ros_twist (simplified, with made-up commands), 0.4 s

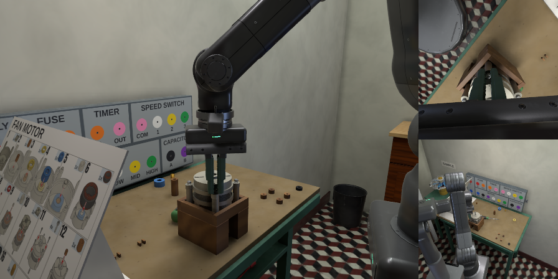R 461 118 153, 0 -1 -100, 87 50 -1, 8. Base. Camera 243 608 381, 41 -88 -24, -91 -42 -1

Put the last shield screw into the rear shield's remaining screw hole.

twist: {linear: {x: 0.000, y: 0.000, z: 0.000}, angular: {x: 0.00, y: 0.00, z: 0.00}}
gripper: {position: 0.018}
cmd_vel: {linear: {x: 0.000, y: 0.000}, angular: {z: 0.000}}
